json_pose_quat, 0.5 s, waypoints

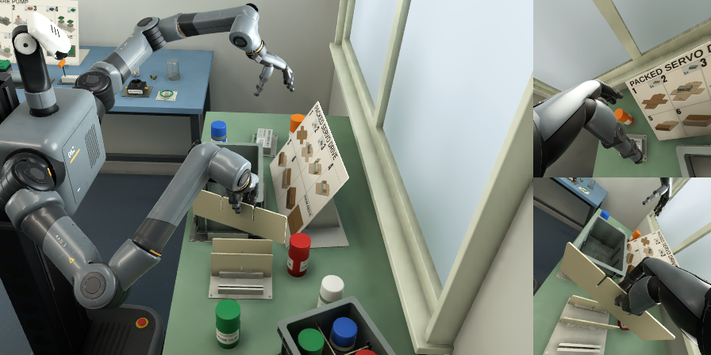R 547 -92 1087, 1 1 -100, 20 98 1, 0, tips 17 39 123, 24 53 125, 6 52 123, -13 49 121. L 603 390 1173, 0 1 -100, -87 -50 0, 96, tips 17 13 122, 29 -106 123, 6 -107 125, -18 -107 121. Base. Camera 650 -1011 1894, -3 79 -61, 100 7 4
{"right": {"position": [0.547, -0.092, 1.087], "rotation": [0.004, 0.101, 0.995, 0.003], "gripper": 0.000, "thumb": [0.017, 0.039, 0.123], "index": [0.024, 0.053, 0.125], "middle": [0.006, 0.052, 0.123], "ring": [-0.013, 0.049, 0.121]}, "left": {"position": [0.603, 0.390, 1.173], "rotation": [0.003, -0.866, 0.501, 0.004], "gripper": 0.096, "thumb": [0.017, 0.013, 0.122], "index": [0.029, -0.106, 0.123], "middle": [0.006, -0.107, 0.125], "ring": [-0.018, -0.107, 0.121]}, "base": [0.000, 0.000, 0.000]}

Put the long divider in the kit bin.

{"right": {"position": [0.510, 0.059, 1.114], "rotation": [0.010, 0.376, 0.927, 0.015], "thumb": [0.022, 0.073, 0.105], "index": [0.022, 0.030, 0.114], "middle": [0.006, 0.045, 0.120], "ring": [-0.013, 0.044, 0.118]}}
